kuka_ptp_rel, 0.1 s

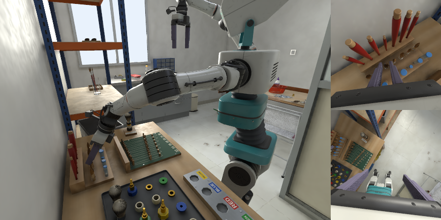R joints 146 -4 -123 44 152 -111 42, 440 -27 1338, 0 0 -100, 0 -100 0, 128. L joints 101 79 -126 89 62 -48 68, 495 601 870, 38 32 -87, 65 -76 0, 25. Torso joints 398. Base. Camera -148 869 1316, 59 -73 -34, -78 -62 -2

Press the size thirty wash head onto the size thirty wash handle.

R: PTP_REL {A1 -0.09, A2 0.12, A3 0.36, A4 0.15, A5 -0.30, A6 0.01, A7 0.19}
L: PTP_REL {A1 -3.98, A2 -0.09, A3 3.42, A4 -0.52, A5 -0.89, A6 0.42, A7 0.38}
